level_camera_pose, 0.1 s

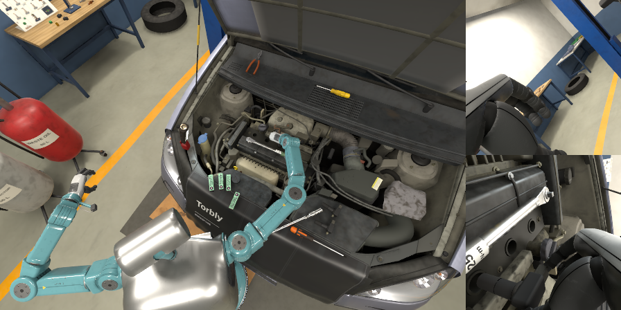R 202 1108 710, 37 77 52, -86 7 51, 37, tips 16 11 125, 15 79 125, 6 45 63. L -697 887 374, -9 87 49, 16 50 -85, 46, tips 15 -16 124, 21 -77 125, 4 -77 125. Base. Camera 2006, -6 88 48, 100 7 0
R550777427537577552414507551037t500500500i500500500m500500500 L326722343491587549516550415046t500500500i500500500m500500500 B500500500

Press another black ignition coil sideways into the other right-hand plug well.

R550777427537576553414507551022t501533493i503467492 Li499499500
